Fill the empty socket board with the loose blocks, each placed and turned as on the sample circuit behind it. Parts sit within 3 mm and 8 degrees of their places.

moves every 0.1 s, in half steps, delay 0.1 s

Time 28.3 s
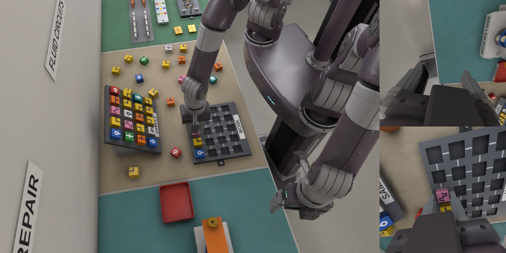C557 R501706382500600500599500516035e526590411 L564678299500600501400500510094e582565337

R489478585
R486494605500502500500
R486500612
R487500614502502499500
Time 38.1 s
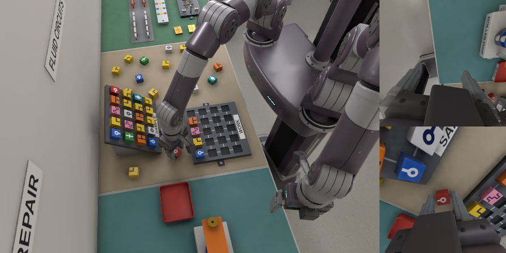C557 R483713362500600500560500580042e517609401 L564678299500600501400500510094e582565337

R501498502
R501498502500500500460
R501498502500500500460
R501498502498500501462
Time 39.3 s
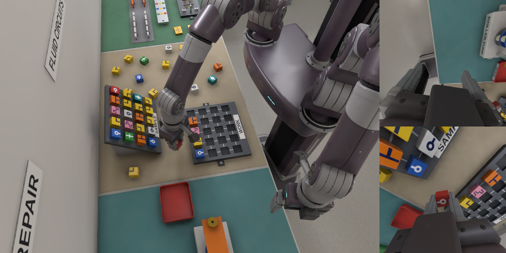C557 R484701365499600499555501584029e519600404 L564678299500600501400500510094e582565337

R524492574500462500500
R525496576500460500500
R525498576502460499500
R524500574502460499500
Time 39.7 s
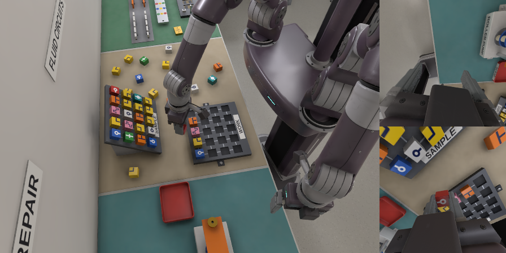C557 R489700380499600499530501595029e522591412 L564678299500600501400500510094e582565337

R524500574502462499500
R524500574503462501500
R523504572501462502500
R523510568500464500500
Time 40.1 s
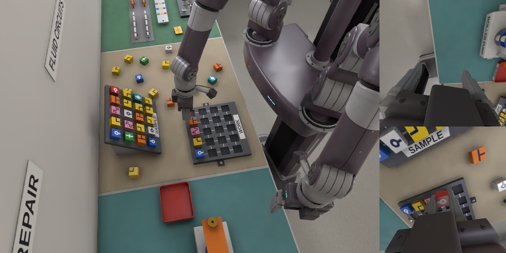C557 R494700395500600499502501600029e523585419 L564678299500600501400500510094e582566337

R518518552502472499500
R511524535502482499500
R504518516
hold
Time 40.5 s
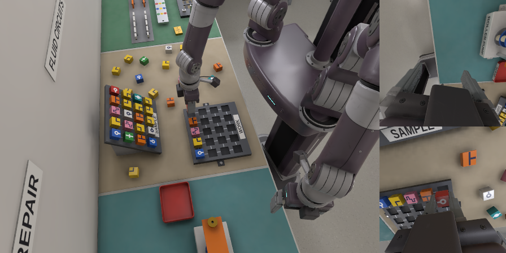C557 R497704404501600500484500599029e523585423 L564678299500600501400500510094e582566337

R501500502
hold
R502502503
R501516502
R503532501
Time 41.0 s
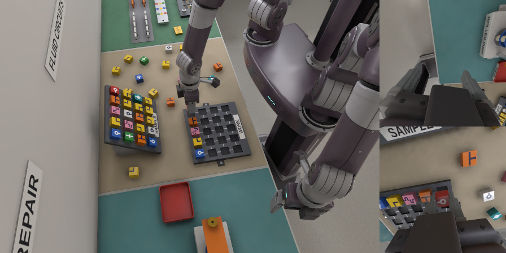C557 R497705404500600500484500599029e522585423 L564678299500600501400500510094e582566337

R503532501
R500520500
R501514502
R502512503
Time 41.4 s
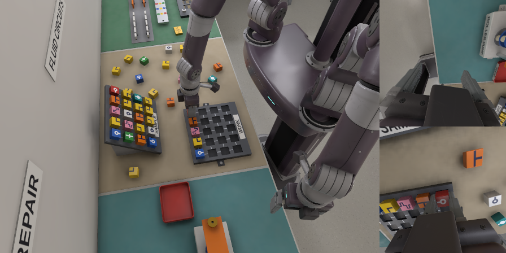C557 R497711404501600500484500599029e520590421 L564678299500600501400500510094e582566337

R502508503
hold
hold
R501502502498500501510
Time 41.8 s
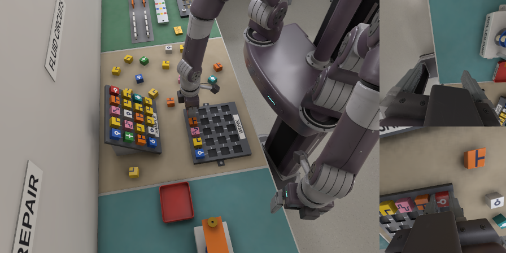C557 R498712404500600500484500599029e519591421 L564678299500600501400500510094e582565337

R501502502498500501506
R502496503
R502474503
R499450505
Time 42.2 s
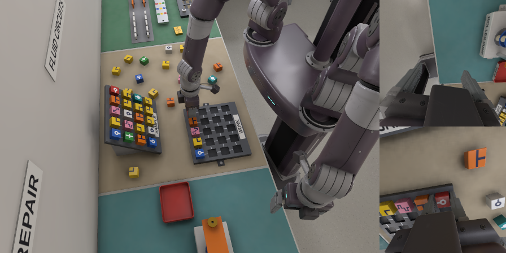C557 R498712404500600499484501599035e519591421 L564678299500600501400500510094e582566337

R491442517500496500500
R479448535500490500515
R460468562500484500500
R445488585502478499500
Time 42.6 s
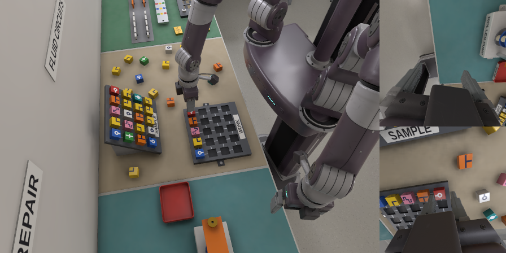C557 R495702407500600499481501598050e522583426 L564678299500600501400500510094e582566337

R437500596503476501500
R435500599501474502500
R436500598501474502500
R436500598503474501500
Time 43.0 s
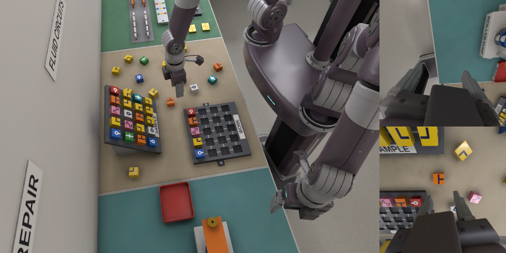C557 R483701426500600499465501594050e516583438 L564678299500600501400500510094e582566337

R436500598503474501500
R436500598501474502500
R436500598501474502500
R436500598501474502500
